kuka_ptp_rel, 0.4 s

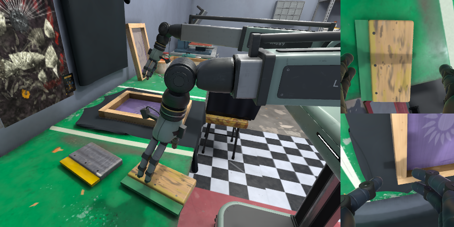R joints 18 91 247 14 -74 -107, 768 -346 142, 34 13 -93, 2 99 14, 43, tips 0 -31 146, 12 30 147, -12 30 147. L joints 4 85 19 4 -75 68, 527 187 76, 17 -5 -98, -30 -96 0, 126, tips 0 74 146, 12 -73 146, -12 -72 146. Torso joints 627. Camera 421 550 414, 21 -86 -47, -97 -25 4

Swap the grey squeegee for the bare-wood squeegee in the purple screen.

R: GRIP(43.7)
L: PTP_REL {A1 1.48, A2 -1.74, A3 13.0, A4 -1.18, A5 -1.22, A6 0.21}
